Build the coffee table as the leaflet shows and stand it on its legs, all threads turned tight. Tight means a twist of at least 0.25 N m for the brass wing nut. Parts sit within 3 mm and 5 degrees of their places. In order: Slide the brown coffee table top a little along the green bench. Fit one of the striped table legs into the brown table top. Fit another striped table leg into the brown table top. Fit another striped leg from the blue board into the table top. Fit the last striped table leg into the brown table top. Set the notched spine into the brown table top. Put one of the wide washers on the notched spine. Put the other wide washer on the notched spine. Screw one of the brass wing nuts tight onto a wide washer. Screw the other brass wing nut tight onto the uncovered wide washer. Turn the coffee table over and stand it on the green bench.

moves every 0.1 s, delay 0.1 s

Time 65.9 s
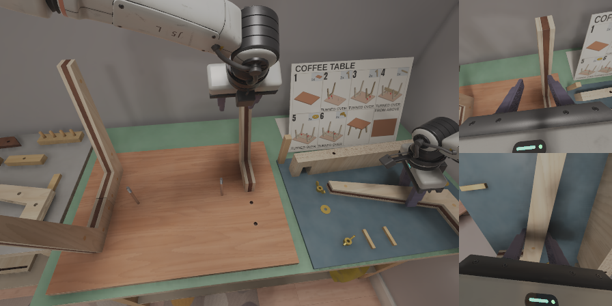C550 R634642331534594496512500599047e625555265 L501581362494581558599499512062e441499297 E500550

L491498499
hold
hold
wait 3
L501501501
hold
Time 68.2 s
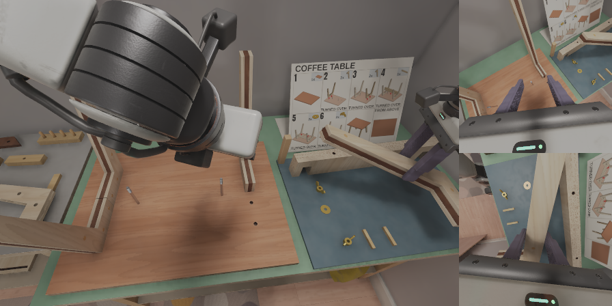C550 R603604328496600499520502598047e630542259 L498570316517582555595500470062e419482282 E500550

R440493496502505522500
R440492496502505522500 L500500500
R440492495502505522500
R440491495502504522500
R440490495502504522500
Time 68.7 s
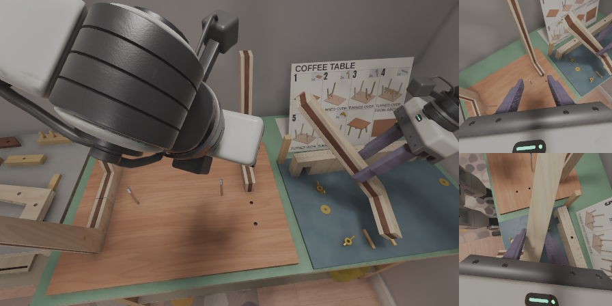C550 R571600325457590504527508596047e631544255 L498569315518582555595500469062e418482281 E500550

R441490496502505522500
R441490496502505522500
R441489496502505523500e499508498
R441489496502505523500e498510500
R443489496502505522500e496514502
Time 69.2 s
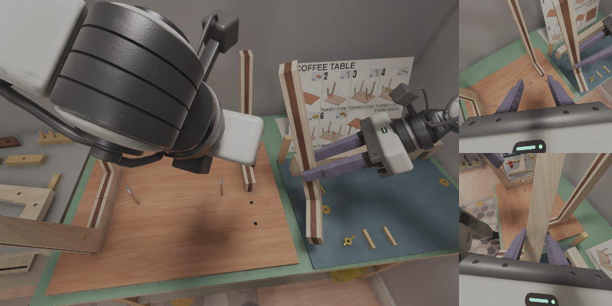C550 R539595323426566512530516594047e632548252 L498569315518582555595500469062e418481282 E500550

R443491496501505521500
R444497497501504519500
R446506498501504516500
R452515499501503511500
R459521499501502506500
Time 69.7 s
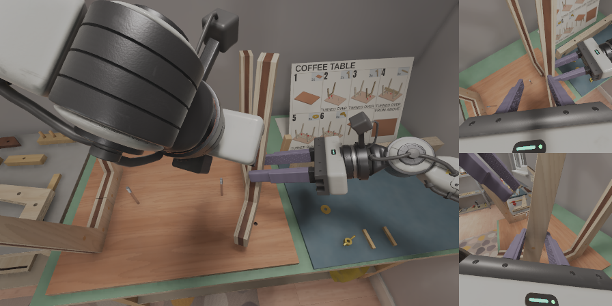C550 R509594321409537520531524592047e627560256 L498569315518582555595500469062e418482281 E500550

R471520500500501503500
R482515501
R491508501
R497502500
hold
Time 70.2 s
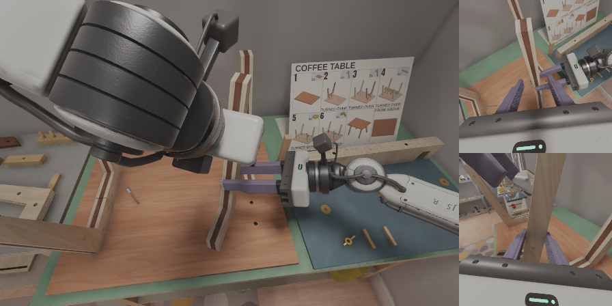C550 R498602321408534521531525592047e619569262 L498569315518582555595500469062e418482281 E500550

hold
L501507505
L503516511
R500499500500500501500 L506525517499501500500
L507531521499501499490
L506529520e510517516
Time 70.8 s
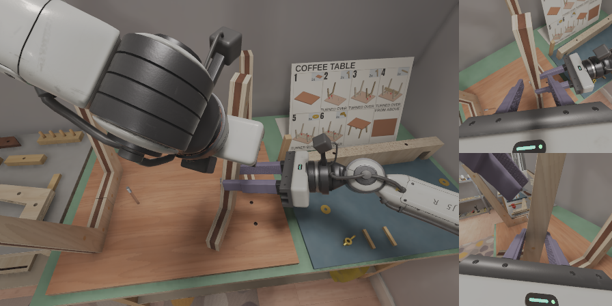C550 R498601321408533521531525592047e619569262 L500576319518582554595500468062e421485286 E500550

L505524516
L504518512
L503513509
L502507505500500500460
L501502501500500500460
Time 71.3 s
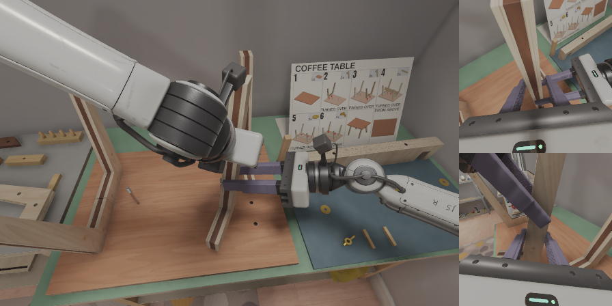C550 R498602321408533521531525592047e619569261 L502588328519582554595499468052e425494292 E500550

L500500499501500500469
R499499500501500500525
hold
hold
hold
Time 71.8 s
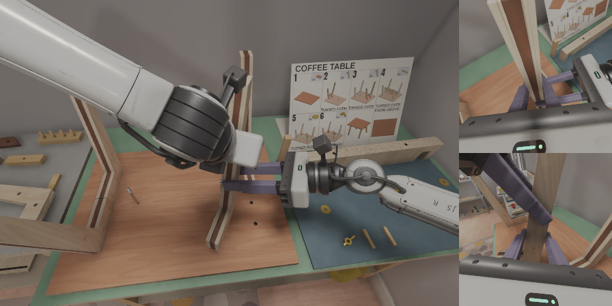C550 R498602321408534522531524592047e619569262 L502589328519582555595500468030e426494293 E500550

hold
hold
R502501499
R509498498
R518494496
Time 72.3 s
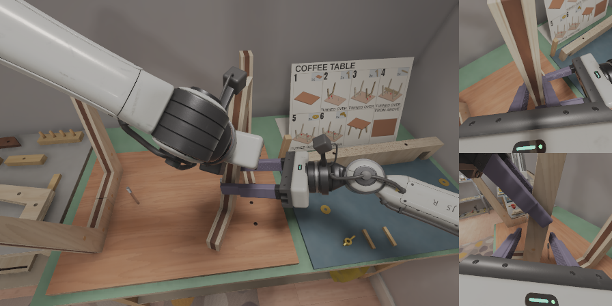C550 R498601321408533522531525592072e620569261 L502589328519582554595499468030e426494293 E500550

R530489493
R539485491
R545482495
R547480498500499499514 L500499499499501500500
R548484499500498494500 L501499497499505500500
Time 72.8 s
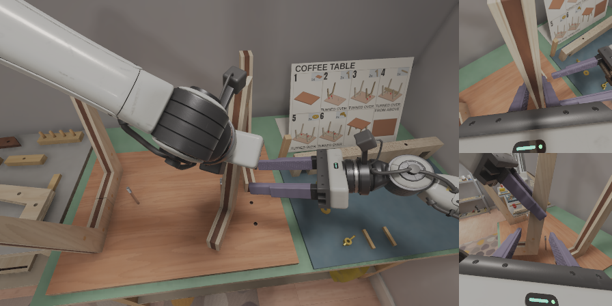C550 R515595318408534522531525592072e629561250 L502589328519582555595499468030e425494293 E500550

R547490497500497486500 L502499494500510500500
R544501491500496475500 L503499490500517500500e483499495
R542510486500494467500 L504499487500523500500e478498492
R543514485499493464500 L504499486500525500500
R544514485498493464500 L504499485499525500500
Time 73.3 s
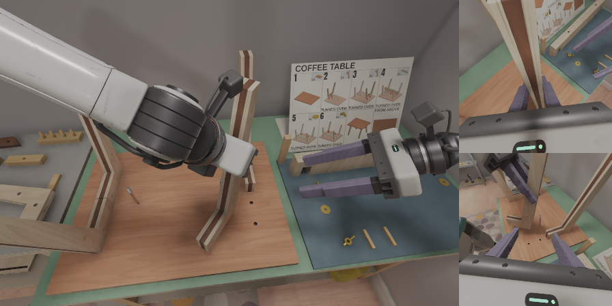C550 R540592314424563517531513594086e635544242 L504589324532582548584499446030e418494291 E500550

R544513485497493464500 L504499484499525500500
R545511485497492465500 L504499484500526501500
R546510485495491466500 L504500484500526501500e488500494
R547508483494492468500 L504499484500526500500e486506497
R548504482495496476500 L503500484500526500500e484513500
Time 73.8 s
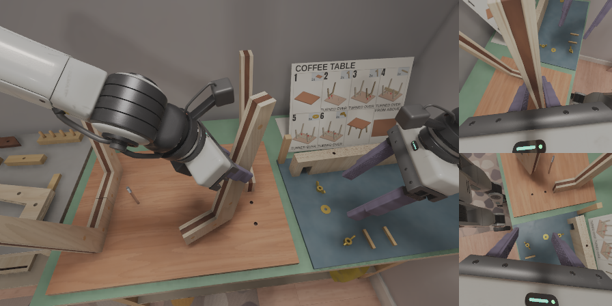C550 R565598306476597505522500598086e633544250 L506589316550582528549500413030e409494287 E500550

R549502479497500486500 L502499484500526500500e483522504
R549502478498504494500 L503499483500526500500
R548501477499506498500 L502499482500526500500
R548500478500507500500 L501500482500526500500
R548500478500508500500 L501499483501526499500
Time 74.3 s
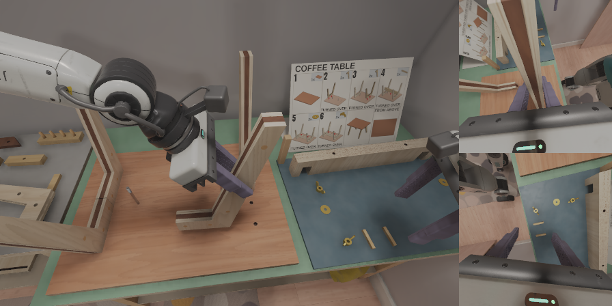C550 R591600295500600500524500597086e637535236 L507589307557582501503499400030e401507289 E500550

R548500478500508500500e495472455 L501499483501526499500
R547500479500507499500 L500499484500526500500
R545500480500507499500 L500500484500526501500
R541500481500506500500 L500500484500526500500
R531500486500505500500 L499499484500526500500
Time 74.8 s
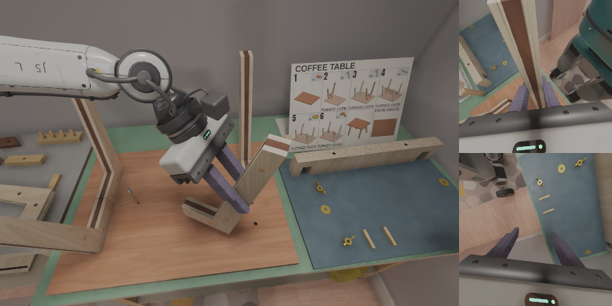C550 R617600284500600500537500593086e634519212 L508589298551582474456499410030e403519294 E500550

R520500491 L498499484500526500500e520505510
R509500496 L498500485501526500500
L498500486501526500500
R500500500500501500500 L498499486500525500500
R500500500 L498500486500525500500
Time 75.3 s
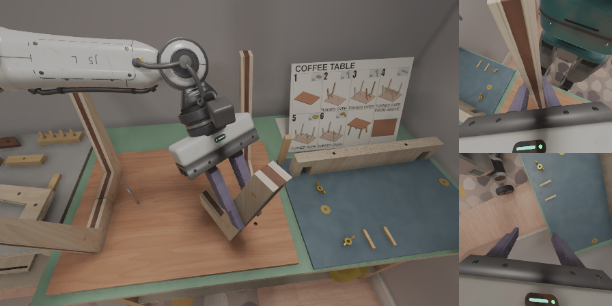C550 R627600279500600500541500591086e632516206 L507589289533582453418500442030e413523300 E500550

L499500486501525500500
L502499488501524501500
L517499495500519501500
L532501503500513500500e551502505
L532506513e543503502
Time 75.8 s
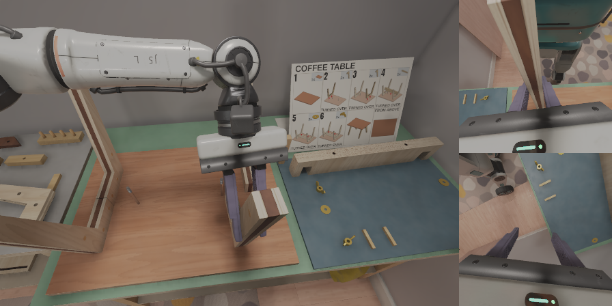C550 R627600279500600500542500591086e632516206 L510589283510582443402499483030e431526304 E500550

L523510520501502500500
L510511521
L502510517
L499505510
hold
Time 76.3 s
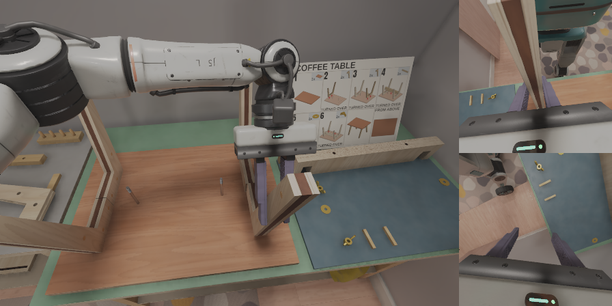C550 R627599279500600500542500591086e632516206 L520594292506581442401500489030e446529304 E500550

L500499501
hold
L500500501
L499502502501499499500
L499504503
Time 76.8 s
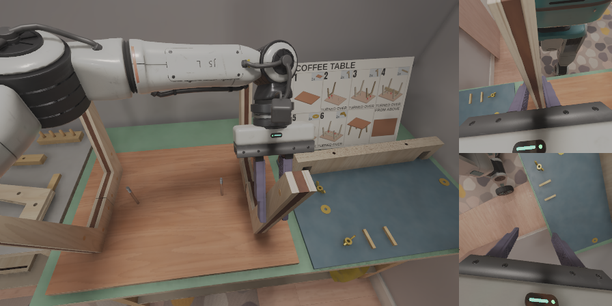C550 R627599279500600500542500591086e632516206 L519594293506582443401500489030e446529304 E500550

L499504502
L500505501
L500506500
L500507500
L500506500
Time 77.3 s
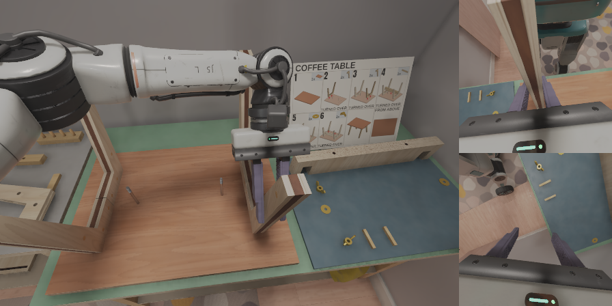C550 R627599279500600500542500591086e632516206 L519597294507582443401500488030e445531304 E500550

L500505501
hold
hold
L500501500500500500536
hold
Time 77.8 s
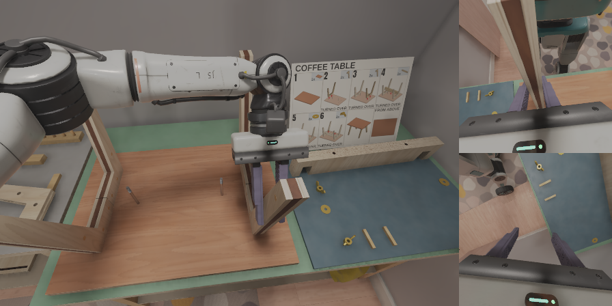C550 R627599279500600500542500591086e632516206 L519599294507582443401500488030e445532305 E500550

hold
L500501500
hold
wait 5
L500496503
L499488508
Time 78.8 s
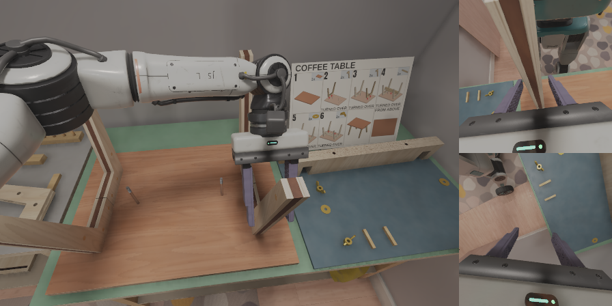C550 R627599279500600500542500591086e632516206 L519599294507582443401500488066e445532305 E500550

L498480514
L498474518
L495471518500500500500
L491470517
L480471512e486481499
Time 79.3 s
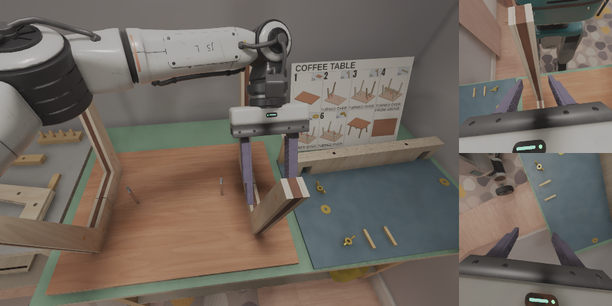C550 R627599279500600500542500591086e632516206 L518588301507582443401500488066e447527304 E500550

L466471504
L456472499500498500500
L453474499499495500500
L453477505497490500500
L455480512495484499500
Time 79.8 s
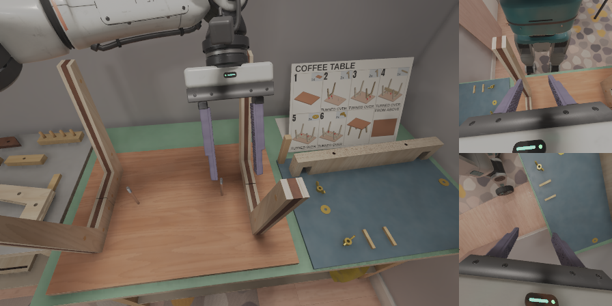C550 R627600279500600500542500591086e632516206 L499573304510582444401501484066e429519303 E500550

L456482517494478498500e449498484
L457483522494474498500e452498481
L458483524494473497500e455501479
L459484525494473497500e459502477
L459485526494473496500
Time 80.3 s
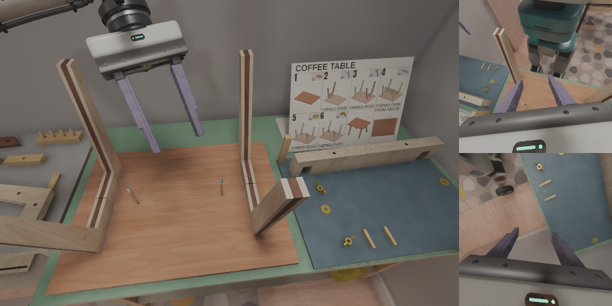C550 R627599279500600500542500591086e632516206 L475563314537576446416501445066e402518294 E500550

L458485526495472496500
L458484527496472495500
L458483527496473495500
L457484528497473494500
L457484528498473494500
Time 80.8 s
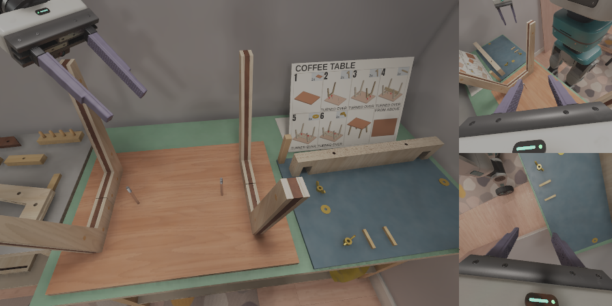C550 R627599279500600500542500591086e632516206 L452554328567566467455500410066e384520280 E500550

L459485526498475494500e482500477
L464487524499478495500
L473490519500483496500
L482493513500488498500
L490496507500493499500
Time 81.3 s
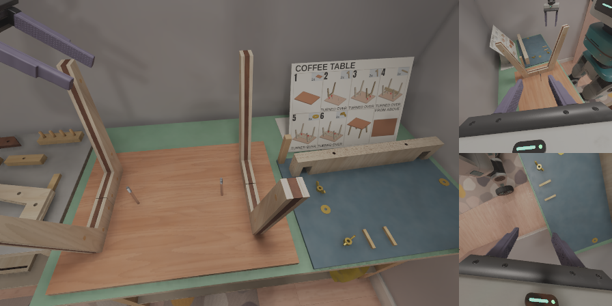C550 R627599279500600500542500591086e632516206 L432546341581558498497500400066e374522269 E500550

L496499502
hold
hold
B500500503
B500500513
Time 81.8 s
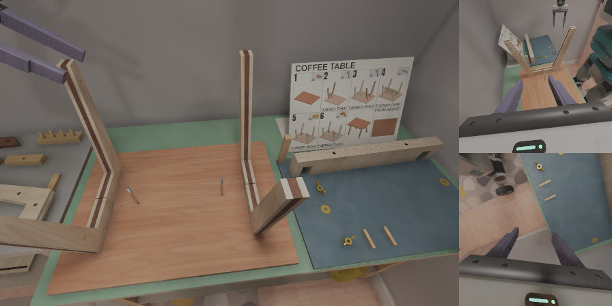C550 R627599279500600500542500591086e632516206 L429545343582557503504500400066e373522267 E500550

B500500527
R499500501 L498500500 B500500541
B500500553
B500500562
B500500569
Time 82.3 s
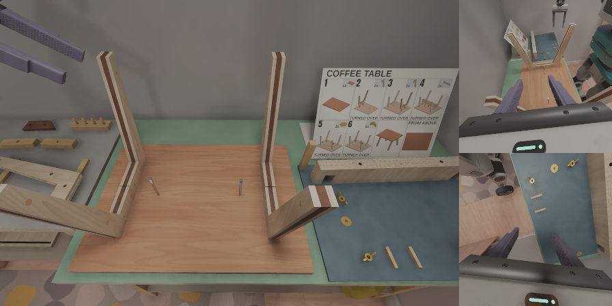C550 R627600280500600500542500591086e632516203 L429546343582557503504500400066e375522270 E500550

R500500501 L500500499 B500500572
B500500573
B500500571
L500500500 B500500566
R500500499 B500500557
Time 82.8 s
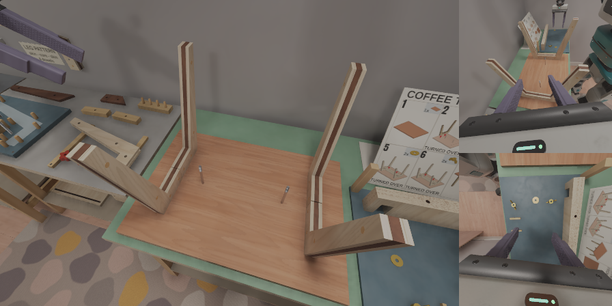C550 R627600280500600500542500591086e632516204 L429546343582557503504500400066e375522270 E500550

B500500546
L501500500 B500500534
B500500521
R501500499 L502500501
hold
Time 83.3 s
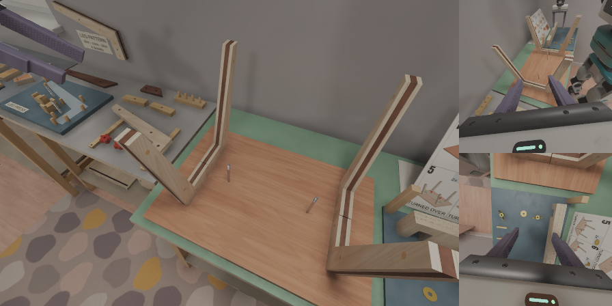C550 R627600280500600500542500591086e633516206 L429546343582557503504500400066e373522267 E500550

hold
hold
hold
R508503501500500501488 L500500500
R517507502501500502500
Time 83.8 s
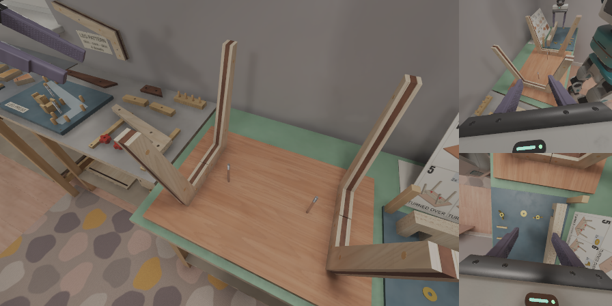C550 R627600280499600500542500591086e632516206 L429546343582557503504500400066e374522267 E500550

R528512503502499503500
R537515504502499504500
R543518505502499505500
R545519505503499505500
R547519505503499505500
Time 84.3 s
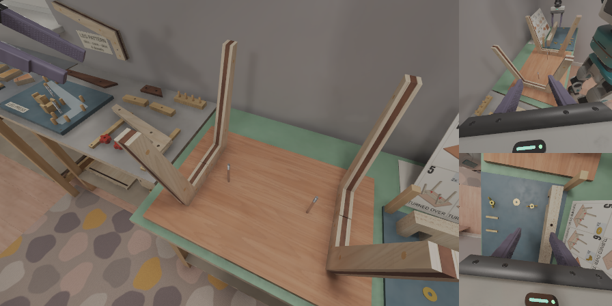C550 R645607282491600503540501591074e633518209 L429546343582557503504500400066e373522267 E500550

R546518505503498505500
R543517505502498504500
R539516504502499503500
R530512503502500503500
R519508502
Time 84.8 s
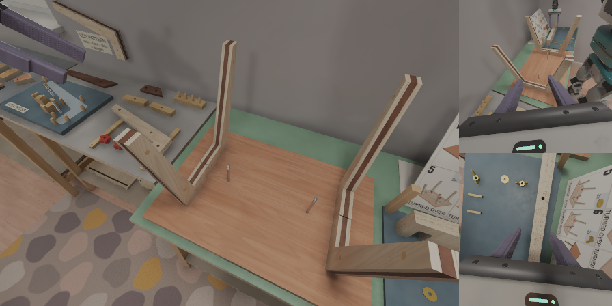C550 R668617284482598507538500592074e637527221 L429546343582557503504500400066e373522267 E500550

R509503501
R503501500
hold
R500500500500500500500
hold
R500501500
R500507500
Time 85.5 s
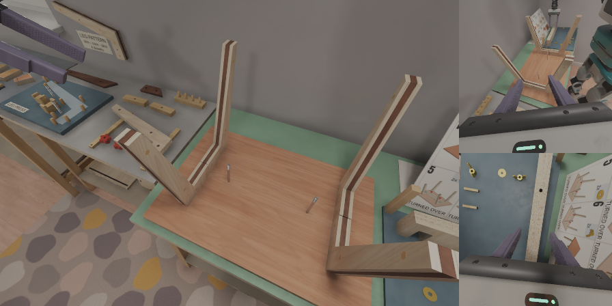C550 R672618284481598508538500592074e637530226 L429546343582557503504500400066e373522267 E500550

R500515500
R501524500
R500530500
R500528500
R500523500
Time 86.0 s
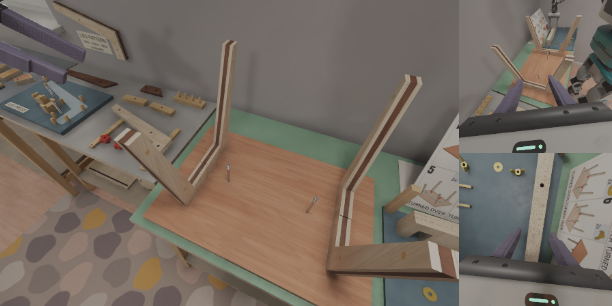C550 R672628285480598508538500592074e637533229 L429546343582557503504500400066e373522267 E500550

R501518500
R500514500
R500507500
hold
R500500500
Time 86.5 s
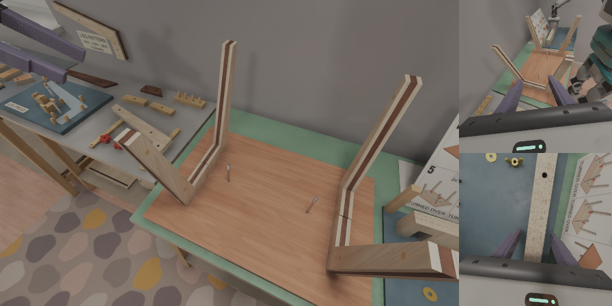C550 R672637285481598508538500592074e637536233 L429546343582557503504500400066e373522267 E500550

R501500500500500500460
R500500500500500500460
R500500500500500500460
R500500499500500500460
R500500500500500500460
R500500501500500500490
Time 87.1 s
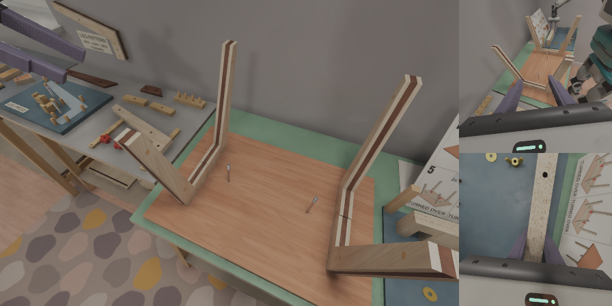C550 R672637284481598508538500592036e637536233 L429546343582557503504500400066e374522267 E500550

R500500501500500500490
R500500501500500500490
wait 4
R500491501
R500480501
R501464500
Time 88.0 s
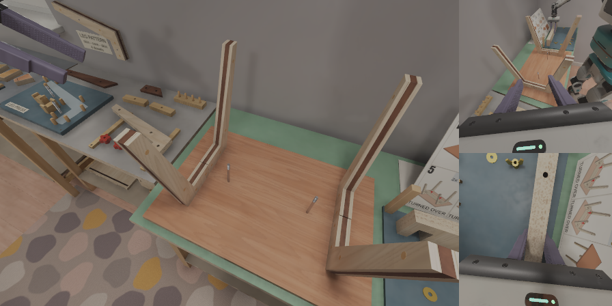C550 R671635285481598507538500593036e637536232 L429545343582557503504500400066e373522267 E500550

R500450500
R499444499
R495446499e499488480
R480457497
R464469495501501501500
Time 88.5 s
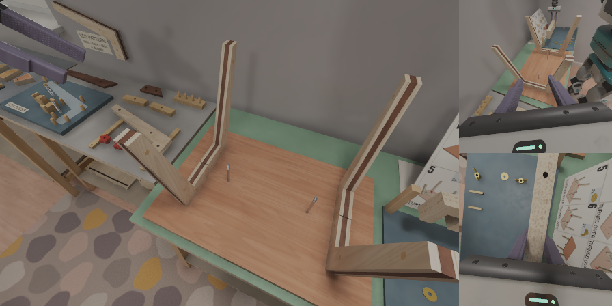C550 R670610284482598508538500592036e637529223 L429546343582557503504500400066e373522267 E500550

R454482493501502501500
R449492493
R447498496500501502500
R446499500
R446499507500500501500e498498495
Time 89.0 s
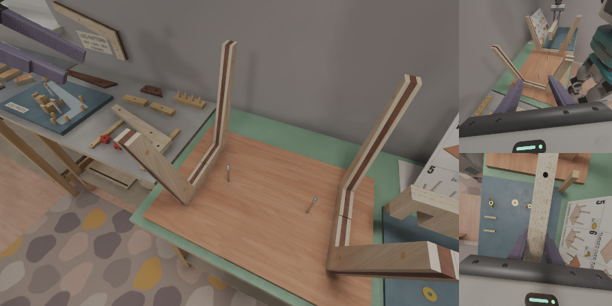C550 R645605281482598509542500591036e633519208 L429546343582557503504500400066e373522267 E500550

R447498513500500501500
R449498518
R451499520
R451499522
R451498523
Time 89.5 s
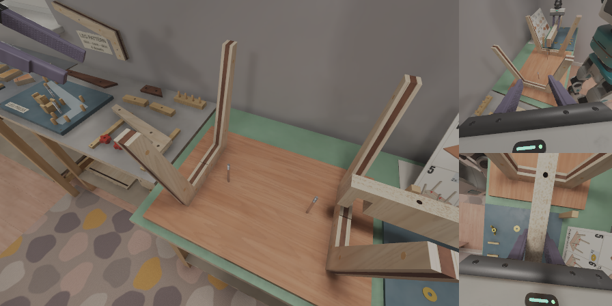C550 R617605289482598508542500591036e634520210 L429546343582557503504500400066e373522267 E500550

R451498522
R451498522
R451498522
R452498522
R452498522
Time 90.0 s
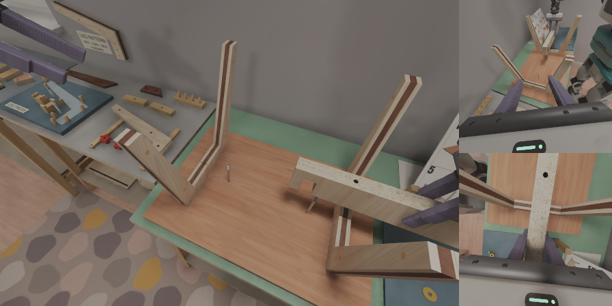C550 R591605301482598508542500591036e637530227 L429546343582557503504500400066e373522267 E500550

R452498522
R451498522e489524547
R451498522e485522547
R452498522e480521547
R452498522e476519546
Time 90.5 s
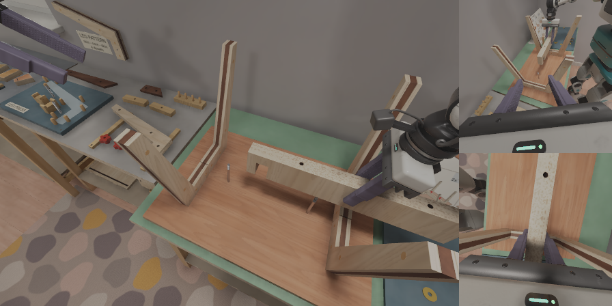C550 R565606313482598508542500591036e632544253 L429546343582557503504500400066e373522267 E500550

R452498522e472515545
R452497522e470511542
R452497521e467509539
R454498520e466507535
R461501518e470506527
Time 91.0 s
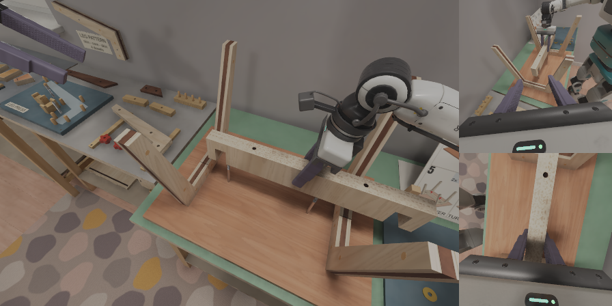C550 R539606325482598508542500591036e615553278 L429546343582557503504500400066e373522267 E500550

R470504514e477504519
R479506509
R486506506
R493503503
hold
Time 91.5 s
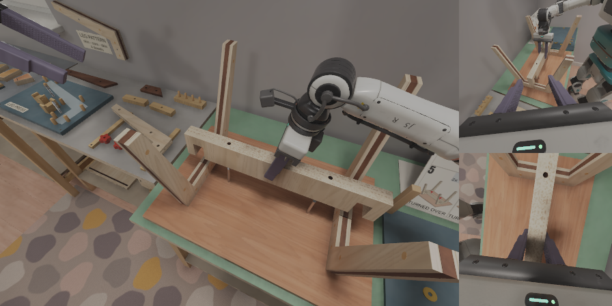C550 R526610331481598509542500591036e603555288 L429546343582557503504500400066e373522267 E500550

hold
hold
R501500499
R501502499
R501504499
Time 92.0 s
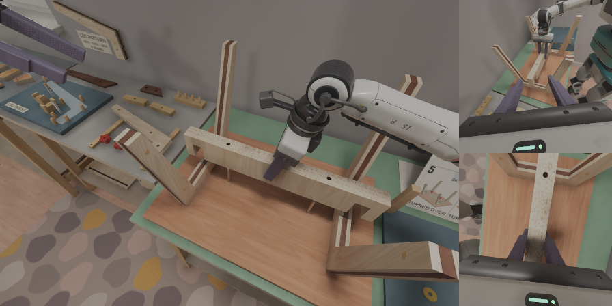C550 R526610331481598509542500591036e602556288 L429546343582557503504500400066e373522267 E500550

R500505500
R500505500
R500504499
R500501499
hold
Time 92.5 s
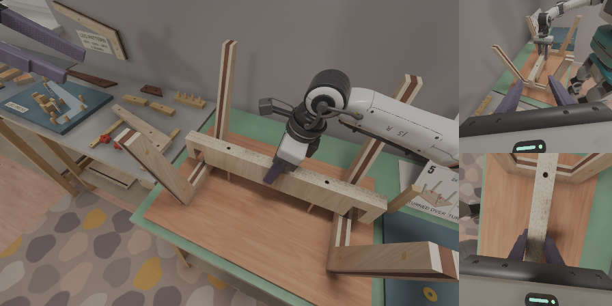C550 R526614331481598509542500591036e603557288 L429546343582557503504500400066e373522267 E500550

hold
R500504500
R500511500
R500514499
R500512500
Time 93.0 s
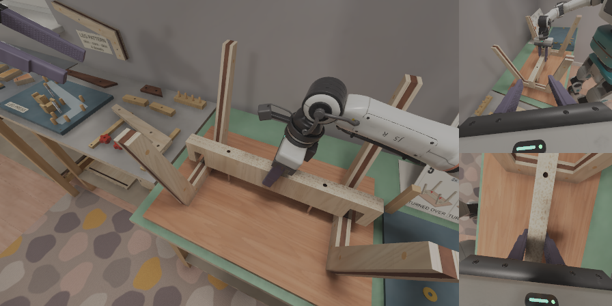C550 R526618331481598509541500591036e603559287 L429546343582557503504500400066e373522267 E500550

R500511499
R501510500
R500512500
R501516499500501500500
R500517499
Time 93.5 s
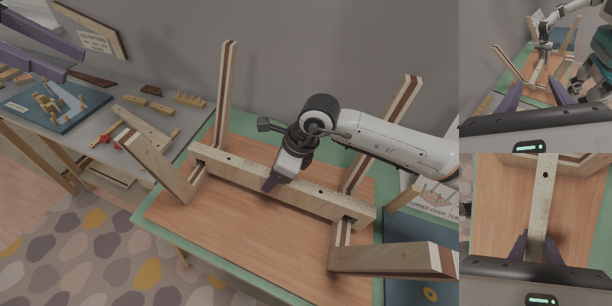C550 R526626331481598509542500591036e602562286 L429546343582557503504500400066e373522267 E500550

R500515500
R500511500
R500507500
R500506499
R500504499
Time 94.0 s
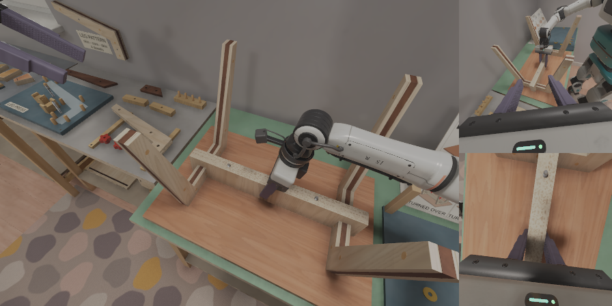C550 R526634331481598509542500591036e601565284 L429546343582557503504500400066e373522267 E500550

R500502500
hold
hold
Re501497501
Re503486505
Re503478509
